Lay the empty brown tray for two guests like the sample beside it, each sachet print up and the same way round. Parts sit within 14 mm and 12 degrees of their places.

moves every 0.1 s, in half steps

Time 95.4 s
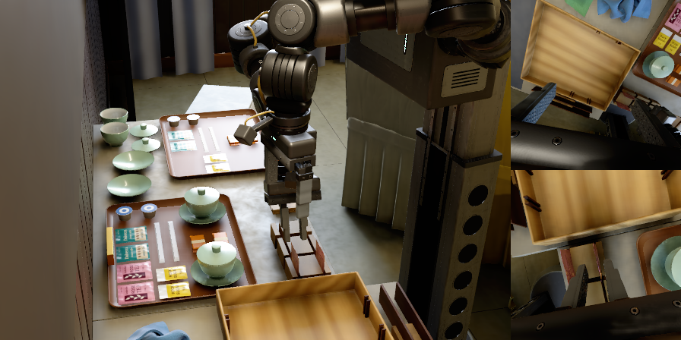C529 R521708554507594467402500480024e498630634 L513650502500600500461500592110e573566503

hold
R500502500
R501514496
R502526491500500500492
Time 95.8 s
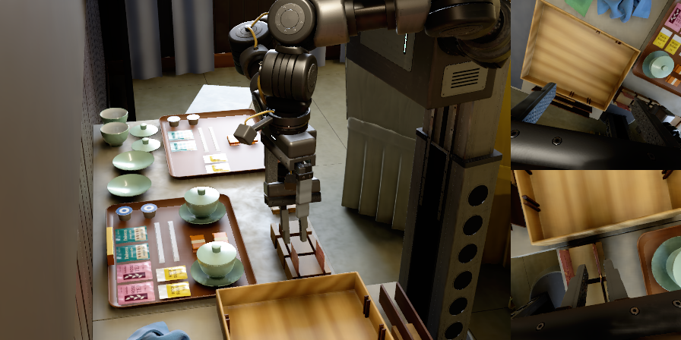C529 R521710553507594466402500480024e499631634 L513650502500600500461500592110e573566503

R504530491
R502526491
R502524491
R501522494
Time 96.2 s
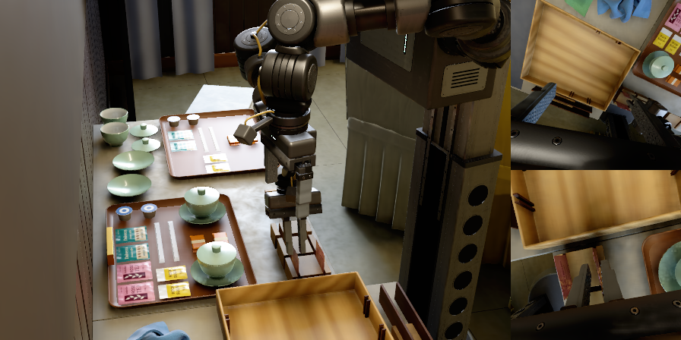C529 R522715551507594467402500480016e502634632 L513650502500600500461500592110e573566503

R501514496
R500504498
hold
R500500502500500500484
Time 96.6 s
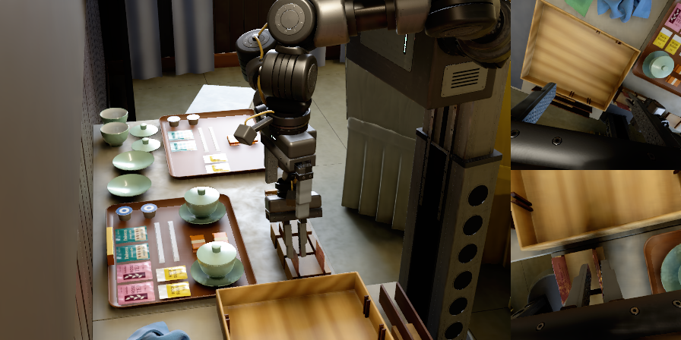C529 R522717551507594467402500480016e503635631 L513650502500600500461500592110e573566503

hold
hold
R500498500
hold
hold
R500500500
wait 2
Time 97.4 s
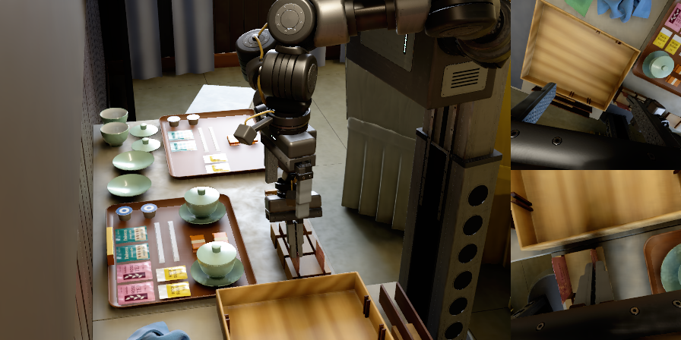C529 R522717551507594467402500480002e503635631 L513650502500600500461500592110e573566503

R500476500500500500506
R498452502
R494436513e471456509
R487436531e460460524
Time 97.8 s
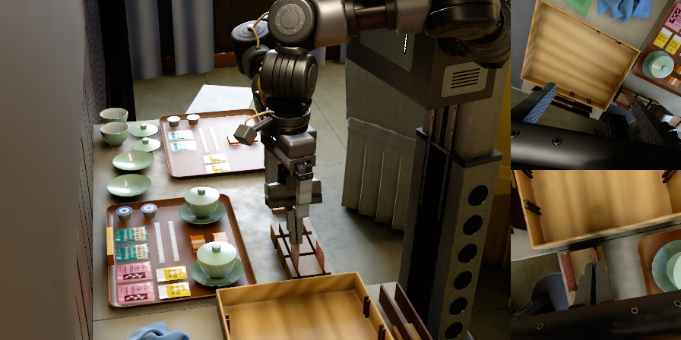C529 R521707552507594466402500480002e500631632 L513650502500600500461500592110e573566503

R469446565e439472552
R453464596502500498500
R445484616501500494500
R440496623500500492500
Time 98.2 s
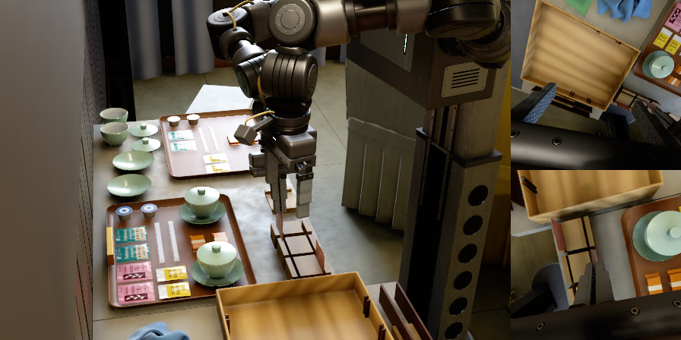C529 R512700572509594466402502480002e486627648 L513650502500600500461500592110e573566503

R442504623503500493500
R441506621503500493500e446504622
R443506621503500493500e454500625
R442508623503500493500e462498631
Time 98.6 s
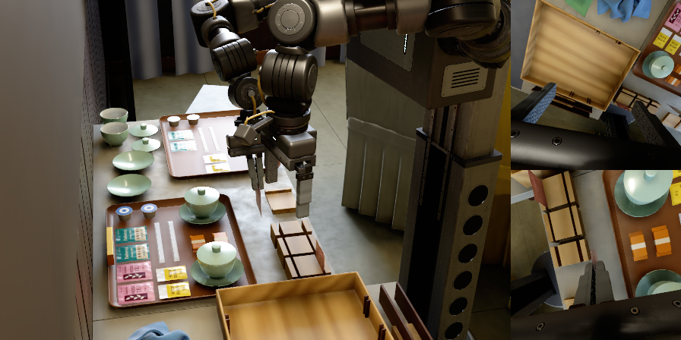C529 R500701597512594467402506481002e474629674 L513650502500600500461500592110e573566503

R442508623501500494500
R442508623501500494500
R442506623501500496500
R441504621503498495500
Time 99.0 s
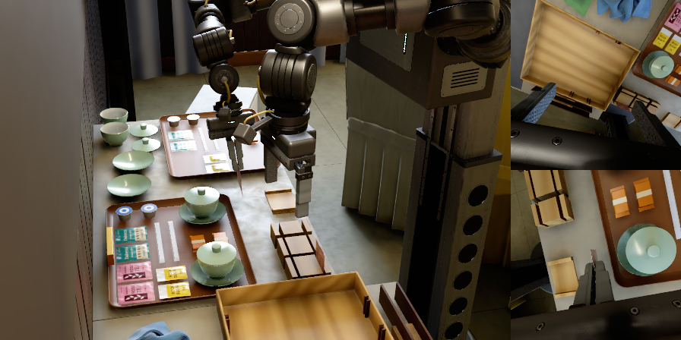C529 R489702623516593468402510481002e471629701 L513650502500600500461500592110e573566503

R443504619503498495500
R441504619501500494500
R441506619501500494500e518478605
R441506619501500496500
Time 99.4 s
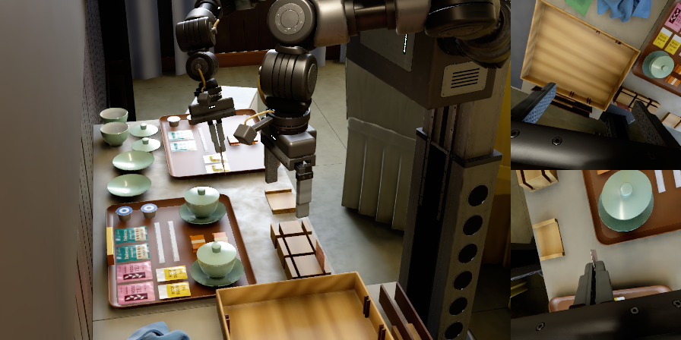C529 R477703647520593469403514480002e474626725 L513650502500600500461500592110e573566503

R441506621501500496500
R443506619503500495500
R443506619503500493500
R444510614503500493500
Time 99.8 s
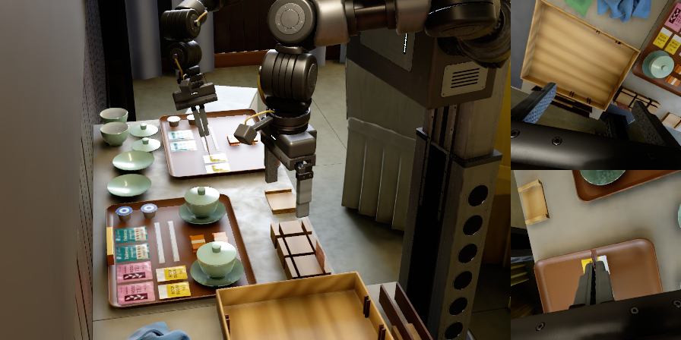C529 R465705672524592470404518480002e479622741 L513650502500600500461500592110e573566503

R451518605501500494500
R457526587
R471540564
R483550540
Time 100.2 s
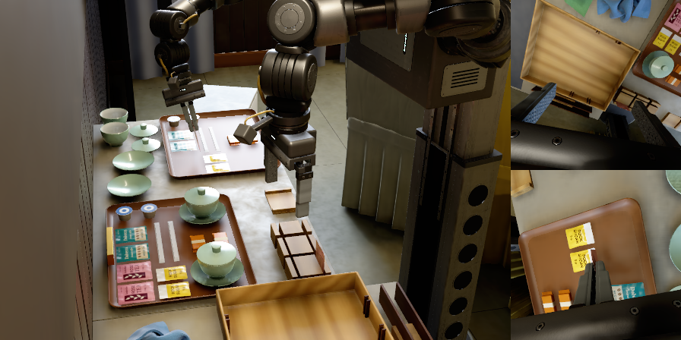C529 R458710688526592470404520480002e482622746 L513650502500600500461500592110e573566503

R493546518e499514492
R497532505502500500525
R500516500
R502506500
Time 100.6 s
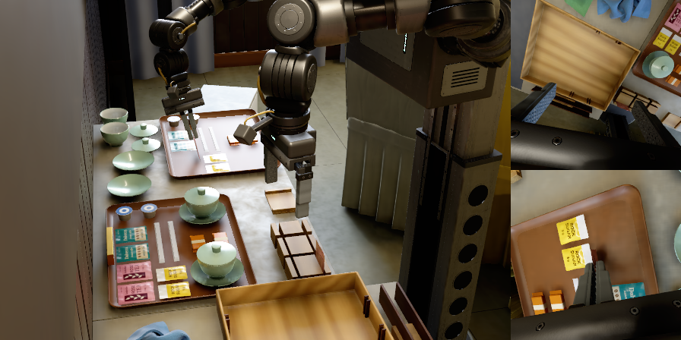C529 R457717690526592470404521480010e482625744 L513650502500600500461500592110e573566503

hold
hold
R500500500
R498502498
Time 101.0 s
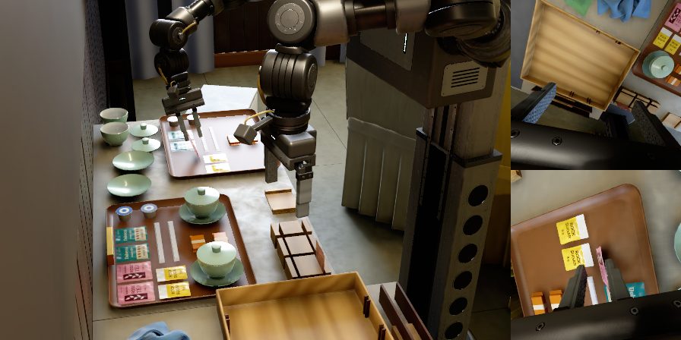C529 R457717690526592470404521480027e482625745 L513650502500600500461500592110e573566503

R485508497
R473514495
R464520494
R464524494
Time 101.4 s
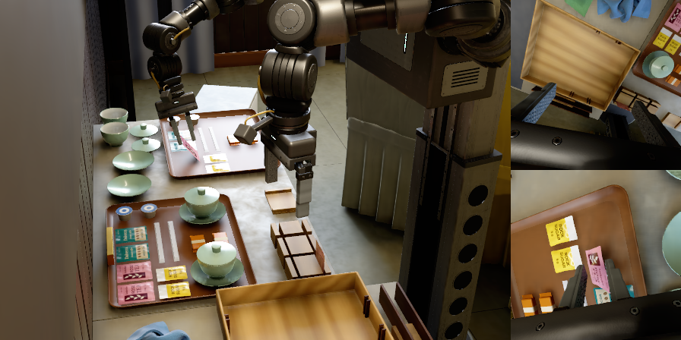C529 R451720689526592470404521480027e480626740 L513650502500600500461500592110e573566503

R469528498
R471530497
R473530497
R477528498
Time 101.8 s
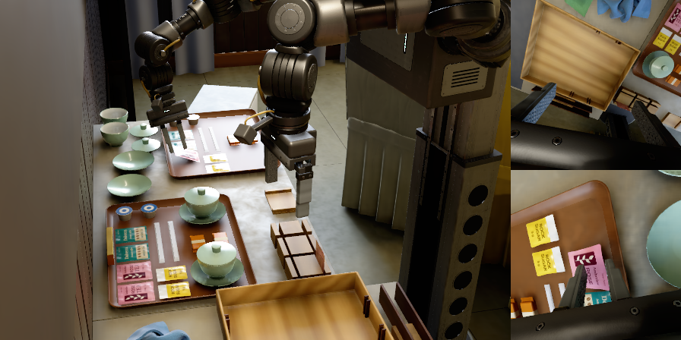C529 R446727689527592470404521480027e477630731 L513650502500600500461500592110e573566503

R486516499
hold
R500500500
hold
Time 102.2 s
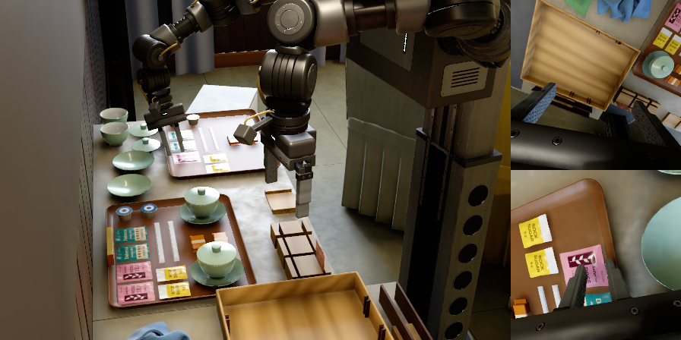C529 R444728689526592470404521480027e476631727 L513650502500600500461500592110e573566503

R502496500
R506472491
R516446477
R537440446498500502500
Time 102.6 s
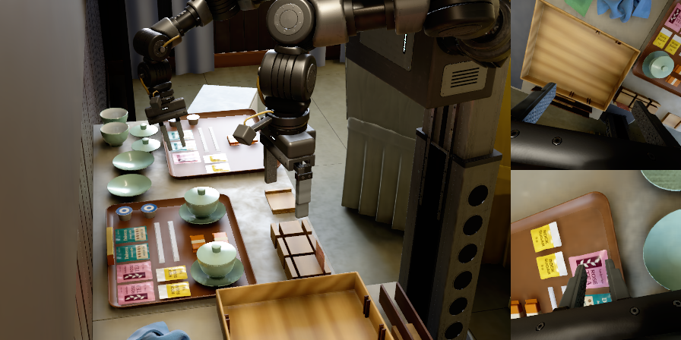C529 R446721686526592470404521480027e476628731 L513650502500600500461500592110e573566503

R560452418499500504496
R573468399499500506500e502498510
R574478395499500506500e496504491
R574484397499500504500e494508477
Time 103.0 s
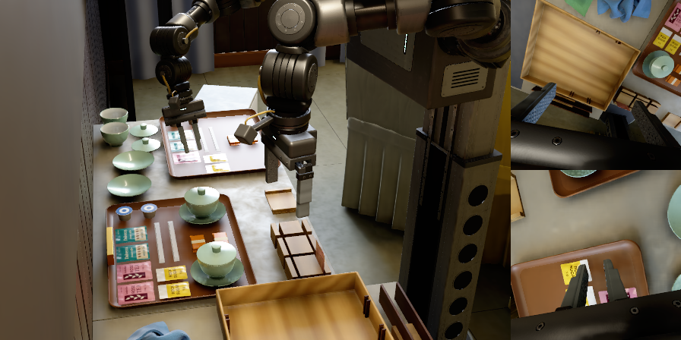C529 R460715665522593470403516480023e477627734 L513650502500600500461500592110e573566503

R574484395496500503500e489512461
R574486397498500502500
R576486396499500504500
R574484397499500504500
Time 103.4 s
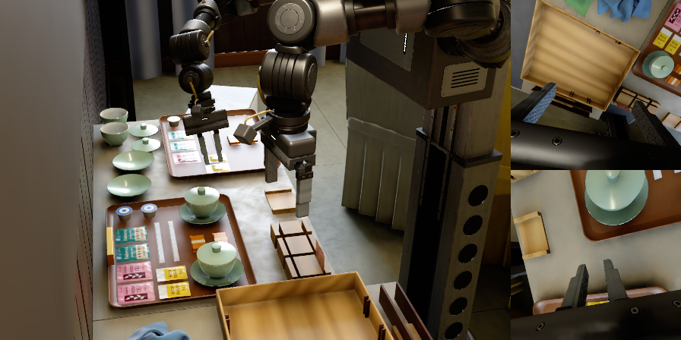C529 R475712643519593469403513481023e474630724 L513650502500600500461500592110e573566503

R574484397499500504500
R574484397499500504500
R574484397497500505500e494510401
R574484397497500505500e497502395
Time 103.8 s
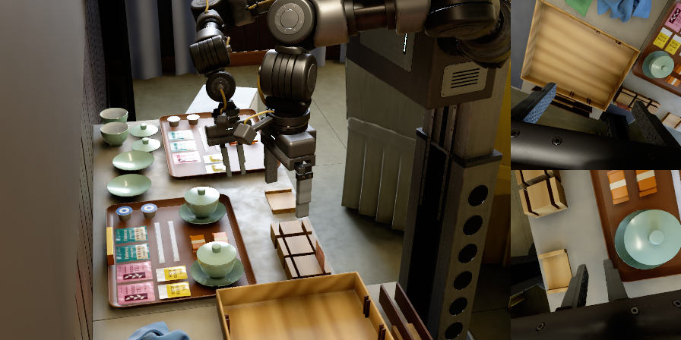C529 R490708622516593468402510481023e472633706 L513650502500600500461500592110e573566503

R574484397499500504500e503502385
R574486397499500504500
R574484397499500504500
R574484397499500504500
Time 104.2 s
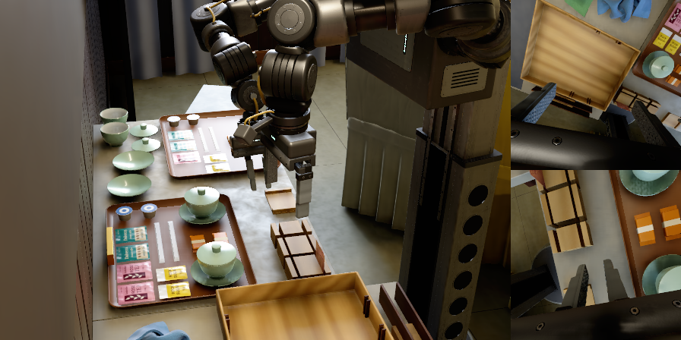C529 R505705600513594468402507481023e474634681 L513650502500600500461500592110e573566503

R574484397499500504500
R574484397499500506500
R575484398499500506500
R569488402497500507500e557486392
